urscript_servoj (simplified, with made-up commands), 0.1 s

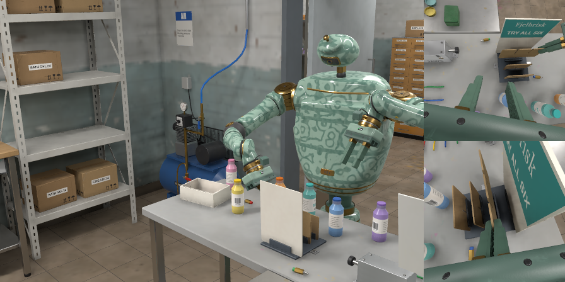R joints 70 22 -67 74 -115 76 -59, 565 -15 133, 10 61 -79, 99 -17 0, 2. L joints 82 59 -61 125 -136 100 7, 475 215 295, 49 -22 -84, -43 -90 -1, 40. Torso joints 382. Base. Camera 1864 740 765, -76 -59 -26, -61 80 -3
right: servoj([1.2151, 0.3777, -1.1700, 1.2934, -2.0058, 1.3229, -1.0356])
right: rq_move(250)
left: servoj([1.4373, 1.0309, -1.0642, 2.1838, -2.3808, 1.7480, 0.1195])
left: rq_move(162)
set_torso([0.382])
set_base([0.000, 0.000, 0.0000])

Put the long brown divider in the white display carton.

right: servoj([1.2685, 0.4776, -1.1506, 1.3990, -1.9580, 1.4046, -1.0466])
right: rq_move(255)
left: servoj([1.4384, 1.0296, -1.0649, 2.1846, -2.3822, 1.7498, 0.1206])
set_base([0.000, 0.000, -0.0003])
